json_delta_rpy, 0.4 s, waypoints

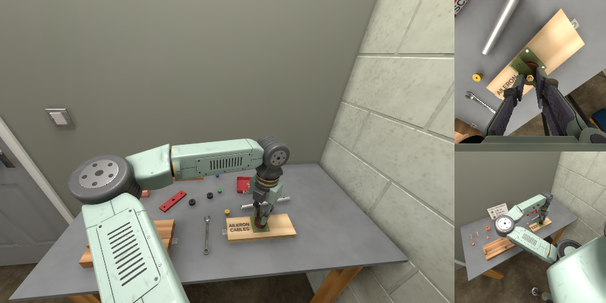R 609 -114 88, 0 0 -100, -64 -77 0, 20. Base. Camera 246 0 549, 86 0 -51, 0 -100 0

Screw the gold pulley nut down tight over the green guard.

{"arm": {"position": {"x": -1.1, "y": -3.2, "z": -0.4}, "rotation": {"roll": 0.0, "pitch": -0.1, "yaw": 49.4}}}
